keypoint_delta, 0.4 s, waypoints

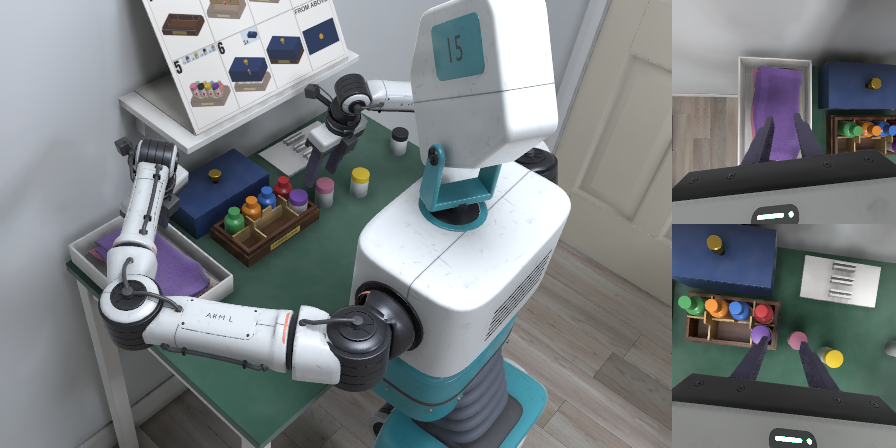R 48 1078 1242, -19 97 18, 70 0 71, 59. L -275 1052 1019, -16 95 28, 56 -15 82, 37. Base. Camera 1194, 5 70 71, 100 -8 0

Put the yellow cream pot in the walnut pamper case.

R596511569501500506507500499 L500500500 B500500500
